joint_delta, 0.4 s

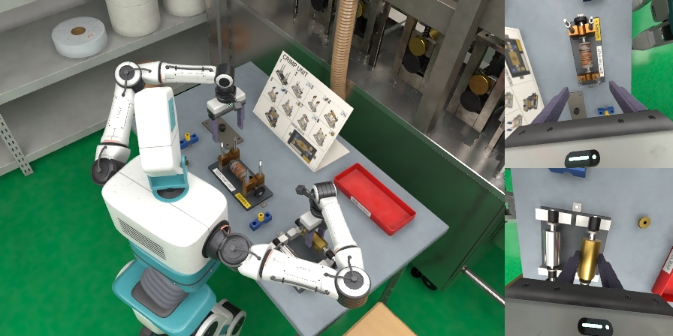R joints 110 79 -108 126 -86 89 -26, 347 -340 72, 0 0 -100, 95 -31 0, 44. L joints 124 25 -109 87 120 -88 129, 475 111 211, 0 0 -100, -95 31 0, 100. Torso joints 338. Base. Camera -440 -624 1422, 53 36 -77, 57 -82 0

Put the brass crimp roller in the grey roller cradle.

R500494503504501503510490 L484507494521484522509500 B500500500
